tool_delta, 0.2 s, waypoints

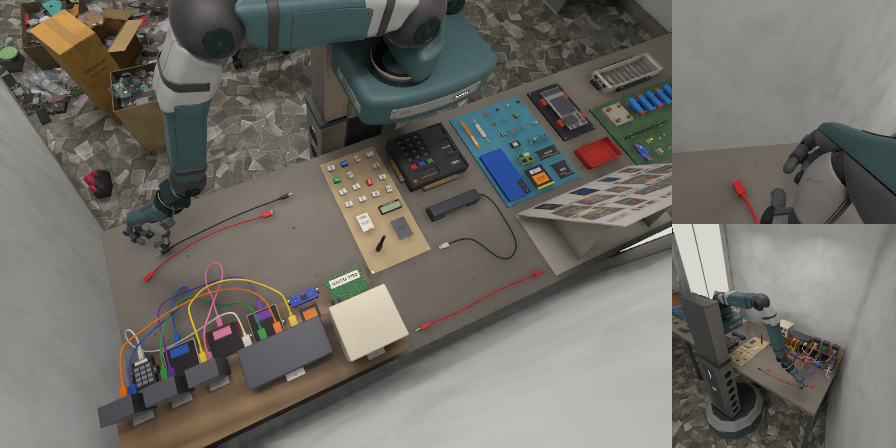R -432 821 267, -11 85 -52, -98 -1 19, 12, tips 18 28 106, 17 66 108, 7 43 74. Base. Camera 1690, 3 93 38, 100 -3 0

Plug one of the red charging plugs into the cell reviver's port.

R516505538497512503501t500499500i500500500m500500500 B500500500
